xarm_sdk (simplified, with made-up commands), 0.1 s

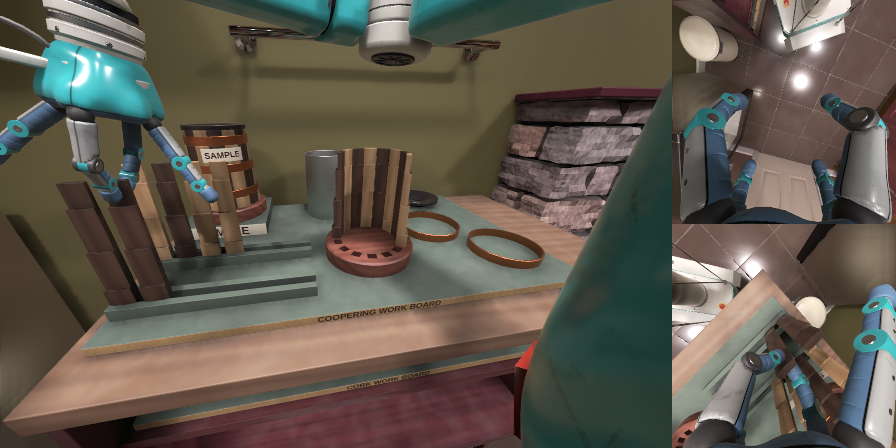R 479 -75 182, 14 22 -97, 83 -56 0, 5, tips 0 -8 124, 96 0 109, 0 11 124, -92 0 112. L 314 359 282, 1 -1 -100, -89 -46 0, 102, tips 0 58 123, 58 0 123, 0 -58 123, -58 0 123. Base. Head -46 26. Camera 140 -66 254, 62 -65 -43, -72 -69 0
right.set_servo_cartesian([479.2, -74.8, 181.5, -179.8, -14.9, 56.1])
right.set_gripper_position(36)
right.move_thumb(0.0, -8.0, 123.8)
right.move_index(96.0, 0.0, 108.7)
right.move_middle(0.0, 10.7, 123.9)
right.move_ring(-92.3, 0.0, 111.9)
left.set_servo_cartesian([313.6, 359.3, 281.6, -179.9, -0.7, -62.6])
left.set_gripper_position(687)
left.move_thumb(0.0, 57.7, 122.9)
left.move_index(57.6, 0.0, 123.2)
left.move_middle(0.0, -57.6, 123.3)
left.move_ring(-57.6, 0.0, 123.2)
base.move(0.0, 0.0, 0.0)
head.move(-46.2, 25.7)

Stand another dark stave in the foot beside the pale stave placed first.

right.set_servo_cartesian([479.3, -75.4, 184.6, -179.8, -14.9, 56.0])
right.set_gripper_position(0)
right.move_thumb(0.0, 3.8, 115.3)
right.move_index(92.5, 0.0, 111.7)
right.move_middle(0.0, -8.7, 110.8)
right.move_ring(-94.3, 0.0, 111.0)
left.set_servo_cartesian([313.7, 359.3, 281.5, -179.9, -0.7, -62.6])
left.set_gripper_position(689)
left.move_thumb(0.0, 57.8, 122.6)
left.move_index(58.0, 0.0, 123.9)
left.move_middle(0.0, -58.0, 123.9)
left.move_ring(-58.0, 0.0, 123.9)
